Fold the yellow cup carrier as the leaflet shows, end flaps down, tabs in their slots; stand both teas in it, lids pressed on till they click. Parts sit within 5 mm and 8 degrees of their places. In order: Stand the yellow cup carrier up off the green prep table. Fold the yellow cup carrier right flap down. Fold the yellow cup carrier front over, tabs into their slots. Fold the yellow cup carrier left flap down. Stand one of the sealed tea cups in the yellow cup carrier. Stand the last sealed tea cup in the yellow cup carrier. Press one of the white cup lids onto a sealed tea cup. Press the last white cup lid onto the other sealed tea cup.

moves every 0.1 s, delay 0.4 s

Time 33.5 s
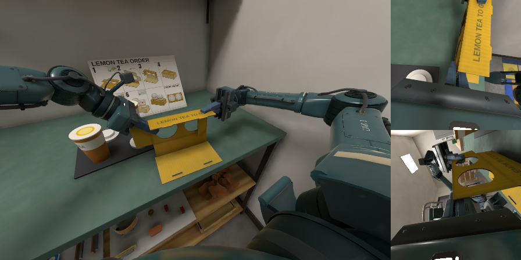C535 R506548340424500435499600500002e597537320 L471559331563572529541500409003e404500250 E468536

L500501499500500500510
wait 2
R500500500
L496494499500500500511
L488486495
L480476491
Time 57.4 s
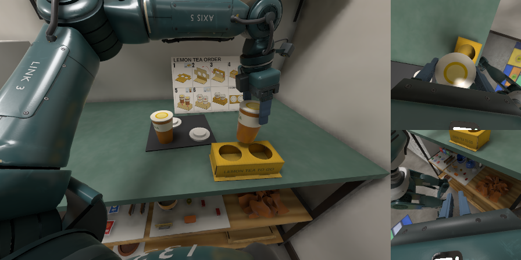C535 R606570252429556543552500586014e614549160 L543546331526597504513501401080e455495318 E524536

hold
L500499500
hold
L500499499
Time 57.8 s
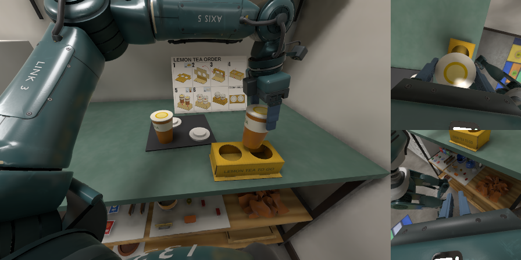C535 R606570252429556543552500586014e614549160 L547547326526597502506500400080e458495318 E524536

L505500497
L510503494
L515509491
L517514490
L512521493
L505527497500500499500
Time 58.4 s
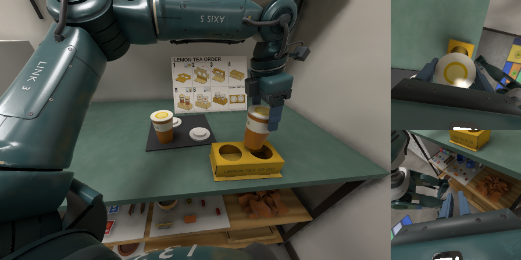C535 R606570252429556543552500586014e614549160 L549547325526597502506500400080e459495317 E524536

L500528500
L499525500
L499517500
L499511500500501500521
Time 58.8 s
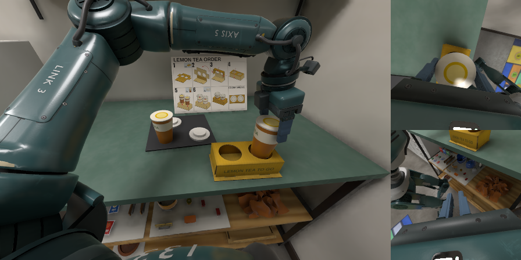C535 R606570252429556543552500586014e614549160 L554555322526597502506500400080e465497318 E524536

hold
hold
hold
hold
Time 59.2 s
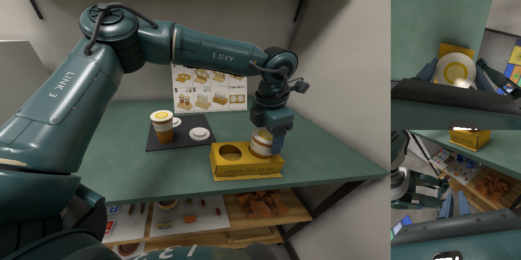C535 R606570252429556543552500586014e614549160 L554565322526596502506500400080e465501320 E524536

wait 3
L496495499
L490488499e490491497
L480478500
L472473501500499501500
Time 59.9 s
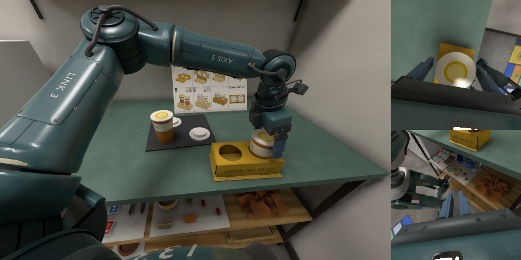C535 R606570252429556543552500586014e614549160 L554565322526596501506500400101e465501320 E524536

L464477505500499502500
L459485510500500503500
L456492515499500504500
L454497518499500506500
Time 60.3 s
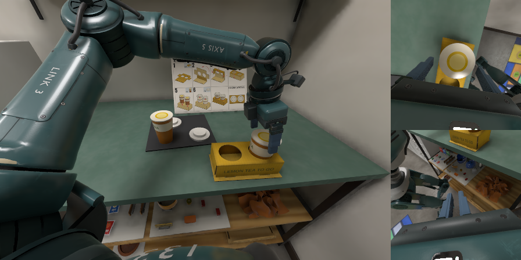C535 R606570252429556543552500586014e614549160 L548559322526596502506500400101e461498320 E524536

L452500519499500506500e466504498
L452500519499500505500e466504496
L452500519500500506500
L453500519500500506500
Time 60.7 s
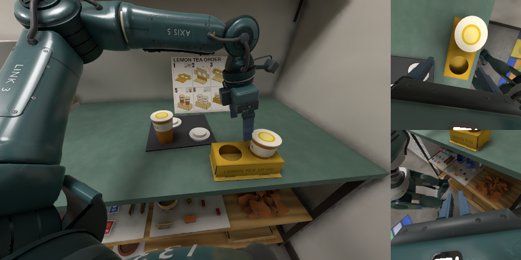C535 R606570252429556543552500586014e614549160 L530553327522598502506500400101e445497319 E524536

L453500519499500506500
L452500520499500506500
L452500520500500505500e473508492
L452499519500500505500
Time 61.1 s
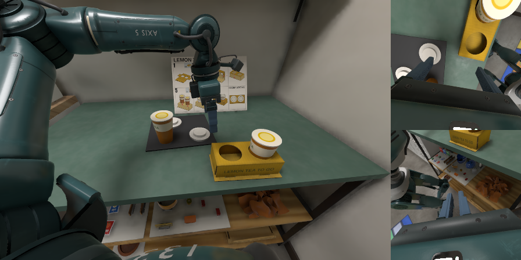C535 R606570252429556543552500586014e614549160 L512553334515599501506500400101e431499318 E524536

L453499518500500506500
L457500517500500506500
L468500513500500504500
L481499508
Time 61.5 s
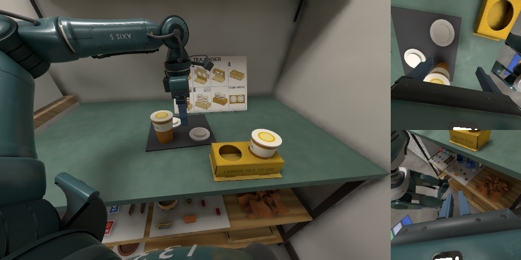C535 R606570252429556543552500586014e614549160 L489553344507600500506500400101e418504316 E524536

L491499504500499502500
L496500502
hold
hold
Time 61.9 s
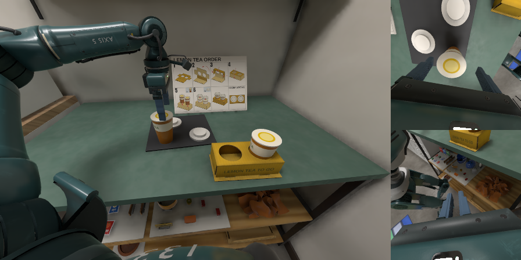C535 R606570252429556543552500586014e614549160 L474553350502600500505500400101e409508313 E524536

hold
L498506502
L495513503
L495522503e495507500
L498528502e495507500
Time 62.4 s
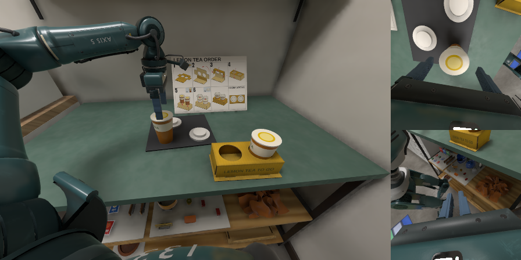C535 R606570252429556543552500586014e614549160 L471553351500600500506500400101e408508313 E524536

L500526501500501500500
L500518500
L500509499
hold
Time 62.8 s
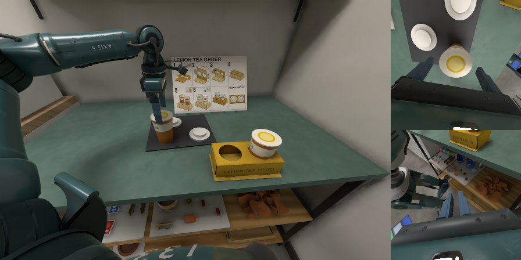C535 R606570252429556543552500586014e614549160 L470558352500600500506500400101e407510313 E524536

L500500500
L500500500500500500474
hold
L500501500
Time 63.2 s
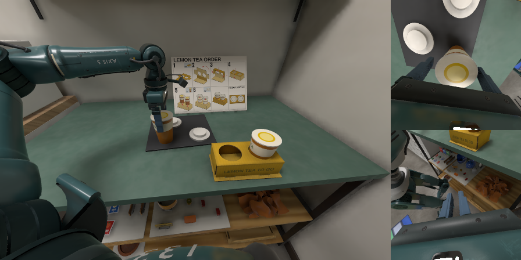C535 R606570252429556543552500586014e614549160 L470566352500600500505500400101e406513313 E524536

hold
hold
hold
L500500501500500500494
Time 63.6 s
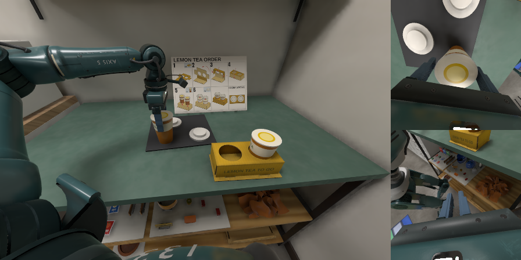C535 R606570252429556543552500586014e614549160 L470566352500600500505500400092e406513313 E524536

hold
hold
hold
hold
hold
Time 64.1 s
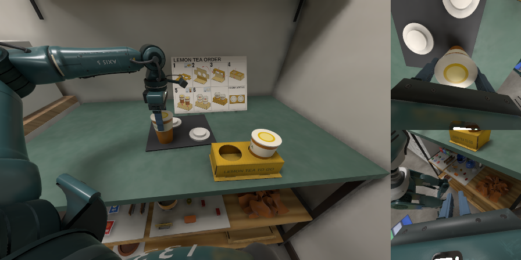C535 R606570252429556543552500586014e614549160 L470566352500600500505500400080e406513313 E524536

L500493500
L500484500
L502469499
L505458497
L515463492e512481498
L525474486e517481501
L534486482500499500500e521484504
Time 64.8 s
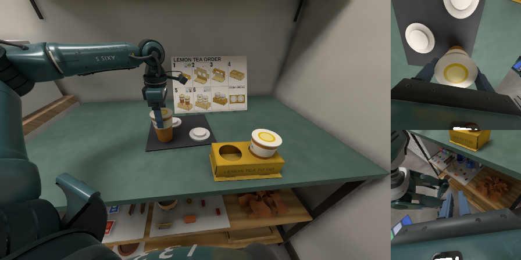C535 R606570252429556543552500586014e614549160 L470562352500600500506500400080e406512313 E524536

L541493479e525484505
L545496476e529484505
L546497475e532485505
L546497476e534486504
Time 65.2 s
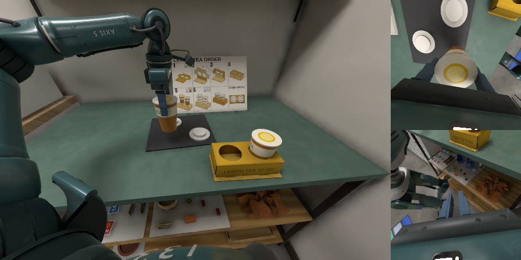C535 R606570252429556543552500586014e614549160 L478549348500600500505500400080e411505313 E524536

L546497476500501499500e536486503
L545498476e536488502
L544500476e537490501
L543503477e539492500
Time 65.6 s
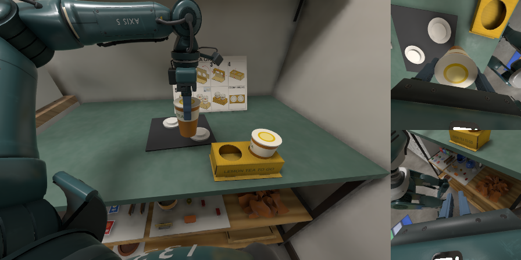C535 R606570252429556543552500586014e614549160 L496547338499600500506500400080e424498315 E524536

L541505479e537494499
L531505483e529496498
L519503490
L509501495
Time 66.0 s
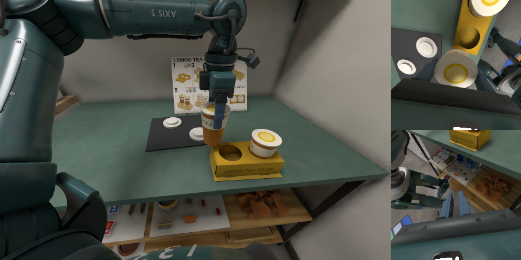C535 R606570252429556543552500586014e614549160 L516547327500600500505500400080e440493316 E524536

hold
hold
L500498500
hold
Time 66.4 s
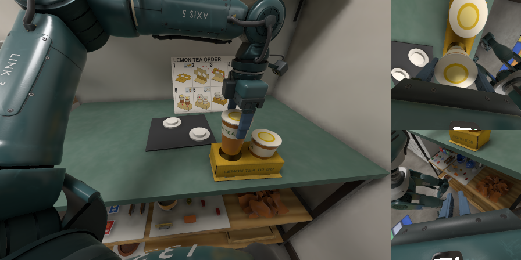C535 R606570252429556543552500586014e614549160 L527550321500600500506500400080e452492315 E524536

hold
L499505500
L498513499
L498522499
L499528499
L500528500
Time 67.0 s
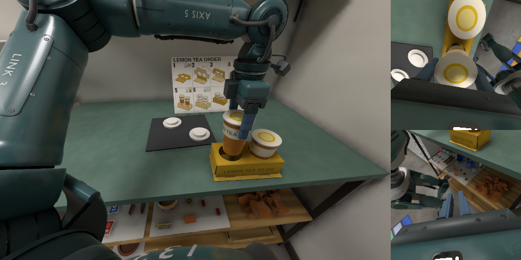C535 R606570252429556543552500586014e614549160 L528550321500600500505500400080e453492315 E524536

L500525500
L500518500
L500512500500500500522
hold
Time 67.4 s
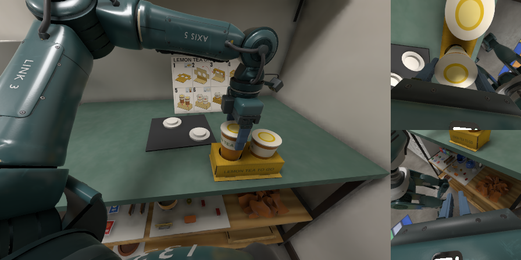C535 R606570252429556543552500586014e614549160 L527558320500600500506500400080e453494318 E524536

hold
hold
hold
hold
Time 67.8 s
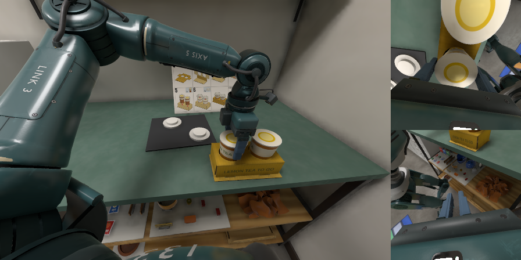C535 R606570252429556543552500586014e614549160 L527567320500600500506500400089e454498320 E524536

L499493500
L497483500e496491494
L495469501
L492462504
L487469518
